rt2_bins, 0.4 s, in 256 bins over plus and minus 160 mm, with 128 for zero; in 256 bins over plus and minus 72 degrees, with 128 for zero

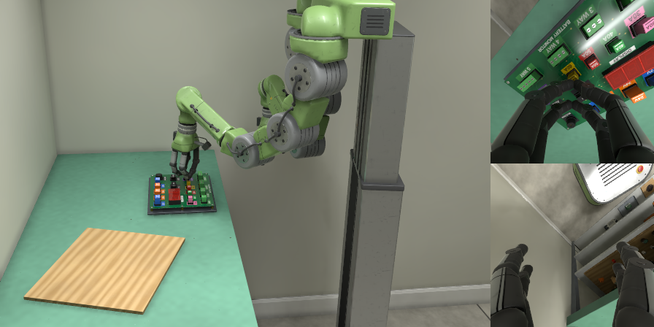R 189 -439 43, 0 0 -100, 50 87 0, 126, tips 18 -74 147, 18 74 147, -18 74 147, -18 -74 147. L 462 -177 67, 9 -6 -99, 49 87 0, 0, tips 18 8 147, 18 -5 147, -18 -6 147, -18 6 147. Base. Camera 182 1585 805, 4 -93 -37, -100 -5 2

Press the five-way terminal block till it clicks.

0 128 128 128 128 128 128 0 128 128 128 128 128 128 128 128 128 128 128 128 127 128 122 128 128 128 255 128 128 128 128 127 129 128 127 128 128 129 128 128 128 128
